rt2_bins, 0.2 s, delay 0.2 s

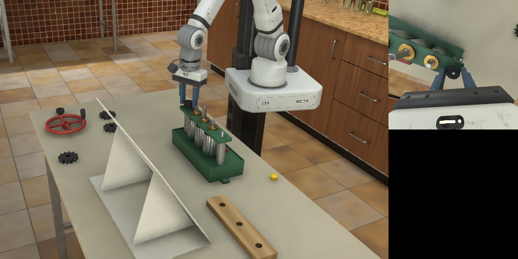R 315 -383 163, 0 0 -100, -72 -70 0, 39. Base. Camera 1653 -665 776, -86 20 -47, 20 98 4

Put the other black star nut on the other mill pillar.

0 126 119 144 130 129 140 143 128 128 128
